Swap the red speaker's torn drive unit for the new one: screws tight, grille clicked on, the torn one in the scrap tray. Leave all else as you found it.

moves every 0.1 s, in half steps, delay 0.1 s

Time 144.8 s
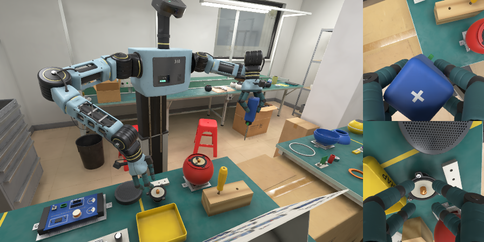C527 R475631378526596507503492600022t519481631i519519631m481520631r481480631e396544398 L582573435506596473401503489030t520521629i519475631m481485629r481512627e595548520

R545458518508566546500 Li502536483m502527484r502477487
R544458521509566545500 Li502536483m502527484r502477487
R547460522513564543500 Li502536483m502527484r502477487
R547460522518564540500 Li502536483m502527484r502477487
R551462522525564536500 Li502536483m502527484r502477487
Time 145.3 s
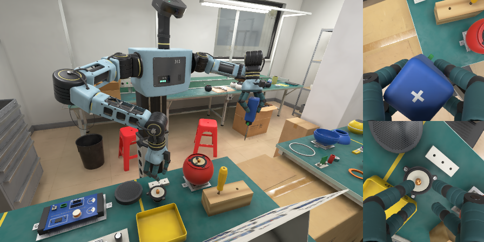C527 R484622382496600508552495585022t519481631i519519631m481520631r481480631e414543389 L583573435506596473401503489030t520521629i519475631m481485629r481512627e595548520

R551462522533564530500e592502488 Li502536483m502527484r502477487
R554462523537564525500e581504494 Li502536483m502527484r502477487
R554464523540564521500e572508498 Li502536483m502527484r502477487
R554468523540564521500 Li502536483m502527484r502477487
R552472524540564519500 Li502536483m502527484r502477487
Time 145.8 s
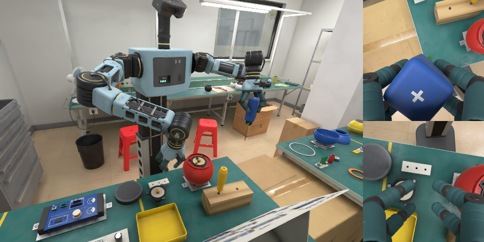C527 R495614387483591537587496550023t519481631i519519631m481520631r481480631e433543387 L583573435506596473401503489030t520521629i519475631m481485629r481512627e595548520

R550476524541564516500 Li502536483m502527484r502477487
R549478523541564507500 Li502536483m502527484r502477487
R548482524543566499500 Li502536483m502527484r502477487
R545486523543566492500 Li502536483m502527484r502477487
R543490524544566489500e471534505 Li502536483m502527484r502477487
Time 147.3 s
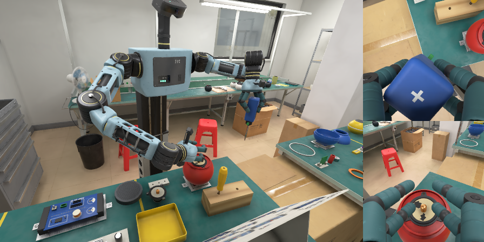C527 R522605399553539575582500442023t519481631i519519631m481520631r481480631e427560391 L583573435506596473401503489030t520521629i519475631m481485629r481512627e595548520

Li502536483m502527484r502477487
R496500505 Li502536483m502527484r502477487
Li502536483m502527484r502477487
Li502536483m502527484r502477487
Li502536483m502527484r502477487
Li502536483m502527484r502477487
Li502536483m502527484r502477487
R500502504 Li502536483m502527484r502477487
R505516513 Li502536483m502527484r502477487
R513534523 Li502536483m502527484r502477487
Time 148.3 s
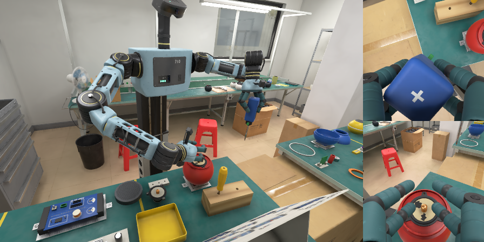C527 R522606399553539575582500442023t519481631i519519631m481520631r481480631e427560391 L583573435506596473401503489030t520521629i519475631m481485629r481512627e595548520

R519548530 Li502536483m502527484r502477487
R521550529 Li502536483m502527484r502477487
R514542524 Li502536483m502527484r502477487
R508530514 Li502536483m502527484r502477487
R502522508 Li502536483m502527484r502477487
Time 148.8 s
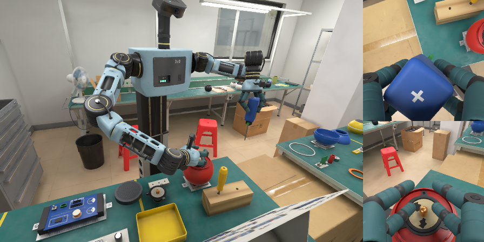C527 R526615404553539576582500443023t519481631i519519631m481520631r481480631e431565393 L583573435506596473401503489030t520521629i519475631m481485629r481512627e595548520

R497518504 Li502536483m502527484r502477487
Li502536483m502527484r502477487
Li502536483m502527484r502477487
Li502536483m502527484r502477487
Li502536483m502527484r502477487
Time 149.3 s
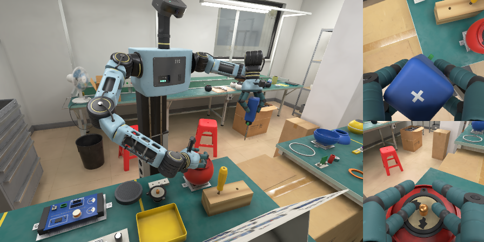C527 R526618405553539575582500442023t519481631i519519631m481520631r481480631e432567394 L583573435506596473401503489030t520521629i519475631m481485629r481512627e595548520

Li502536483m502527484r502477487
Rt500506500i500495500m500495500r500505500 Li502536483m502527484r502477487
Li502536483m502527484r502477487
Rt500506500i500495500m500494500 Li502536483m502527484r502477487
Rt500506500i500495500m500494500r500505500 Li502536483m502527484r502477487
Rt500506500i500495500m500493499r500505500 Li502536483m502527484r502477487
Rt500506500i500495500m500493499r500501500 Li502536483m502527484r502477487
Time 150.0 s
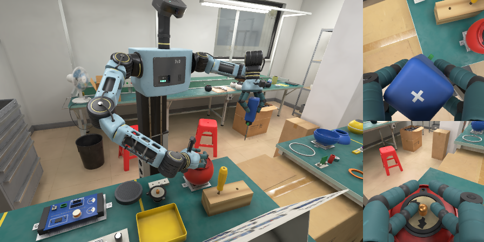C527 R526618405553539575582500442011t519487631i519514631m481517632r481485631e432567394 L583573435506596473401503489030t520521629i519475631m481485629r481512627e595548520

Rt500506500i500495500m500492499 Li502536483m502527484r502477487
Ri500495500r500499500 Li502536483m502527484r502477487
Ri500495500m500499499 Li502536483m502527484r502477487
Rt500502499i500497499m500495498r500504499 Li502536483m502527484r502477487
Rt500506496i500491495m500489495r500511496 Li502536483m502527484r502477487
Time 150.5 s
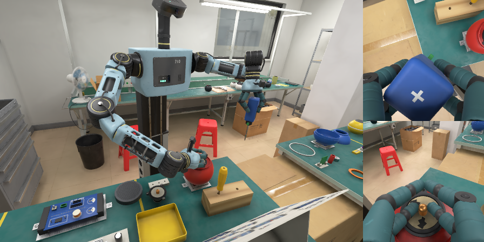C527 R526618405553539575582500442000t519494632i519508632m481513632r481485632e432567394 L583573435506596473401503489030t520521629i519475631m481485629r481512627e595548520

Rt500504498i500496497m500493498r500507498 Li502536483m502527484r502477487
Rm500493498 Li502536483m502527484r502477487
Li502536483m502527484r502477487
Li502536483m502527484r502477487
Li502536483m502527484r502477487
Rt500502499 Li502536483m502527484r502477487
Li502536483m502527484r502477487
Li502536483m502527484r502477487
R497496504 Li502536483m502527484r502477487
R497486504 Li502536483m502527484r502477487
R497476502 Li502536483m502527484r502477487
R497466502 Li502536483m502527484r502477487
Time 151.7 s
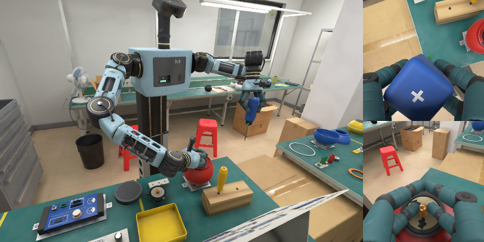C527 R526617405553539575582500442000t519495631i519508631m481512632r481486631e432567394 L583573435506596473401503489030t520521629i519475631m481485629r481512627e595548520

R497452502 Li502536483m502527484r502477487
R497438502500502500500e483470486 Li502536483m502527484r502477487
R491424491500510500500t500502499e467462486 Li502536483m502527484r502477487
R479420475500520500500i500497499e446458489 Li502536483m502527484r502477487
R459446443500534500500 Li502536483m502527484r502477487
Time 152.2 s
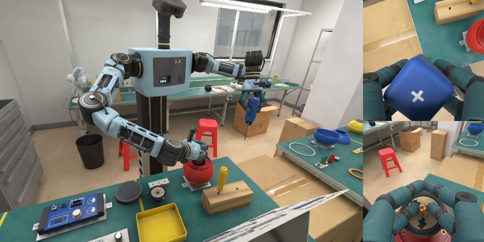C527 R526605404556540573580500439000t519495631i519508631m481512632r481486631e428561392 L583573435506596473401503489030t520521629i519475631m481485629r481512627e595548520

R438482413502548499500 Li502536483m502527484r502477487
R424516393502556499500 Li502536483m502527484r502477487
R418532383501560497500i500496498 Li502536483m502527484r502477487
R417542381500558500500e430512535 Li502536483m502527484r502477487
R419544380500558500500e441524538 Li502536483m502527484r502477487
